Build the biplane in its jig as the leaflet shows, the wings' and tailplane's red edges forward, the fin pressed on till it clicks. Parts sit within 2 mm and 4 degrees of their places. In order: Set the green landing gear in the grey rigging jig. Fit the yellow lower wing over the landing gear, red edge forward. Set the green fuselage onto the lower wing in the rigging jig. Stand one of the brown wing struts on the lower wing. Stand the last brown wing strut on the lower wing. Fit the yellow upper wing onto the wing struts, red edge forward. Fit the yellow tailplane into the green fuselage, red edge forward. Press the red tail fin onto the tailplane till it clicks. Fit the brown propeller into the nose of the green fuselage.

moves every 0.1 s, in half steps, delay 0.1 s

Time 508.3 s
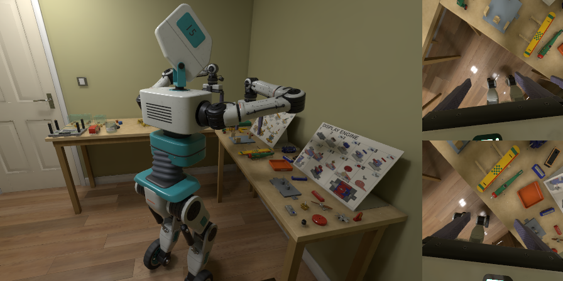C521 R559587518500600500581500442128e590530450 L508570573500600500581500442128e436517589

hold
B502500503
B506500510
B512500519
B519500529
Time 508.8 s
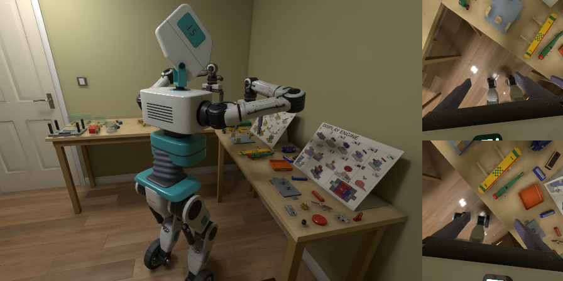C521 R559587523500600500583500444128e592530456 L506570576500600500583500444128e434517590

L500502503 B525501538
R500500503 B530502546
B534502553
R500500503 L498500501 B538502560
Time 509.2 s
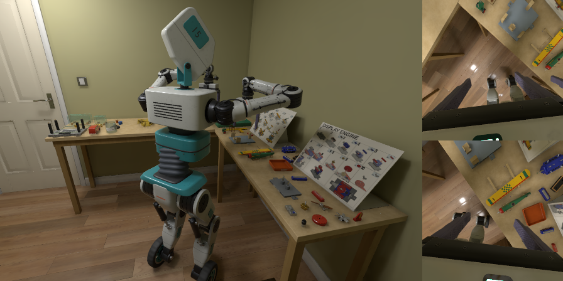C521 R558587547500600500590500456128e600530486 L498570593500600500590500456128e425517597

B542502567
L498500501 B545503572
B547503575
R498500501 B549504577
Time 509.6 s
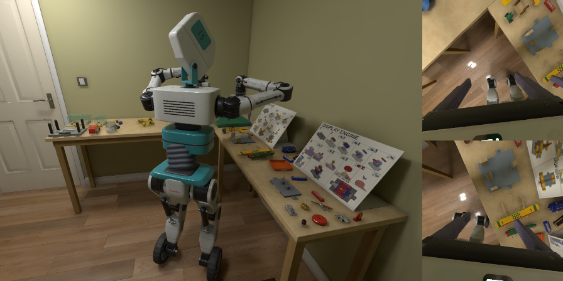C521 R550587585500600500597500477128e604530534 L481570616500600500597500477128e408517604

B550504578
B550504579
B550503578
B548503576
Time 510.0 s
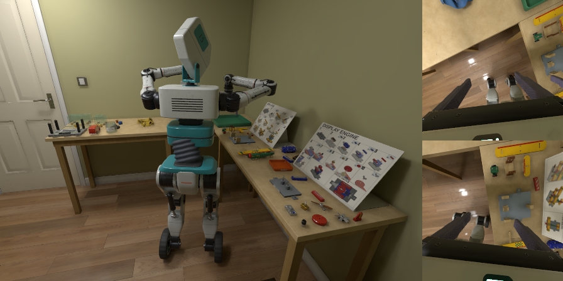C521 R531587624500600500600500501128e596530587 L457570637500600500600500501128e389517607

R499500498 B546503572
B543503568
B540503563
B535502556
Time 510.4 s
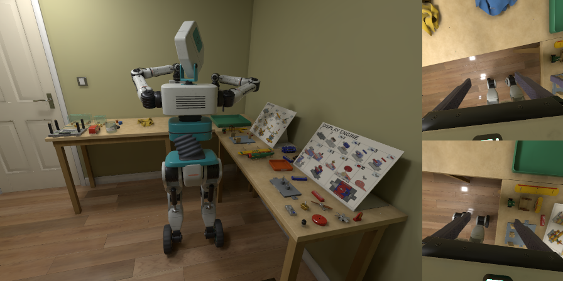C521 R507587652500600500598500522128e578530631 L432570650500600500598500522128e372517607

B531501548
B526501541
R503500500 B520501532
B514500523
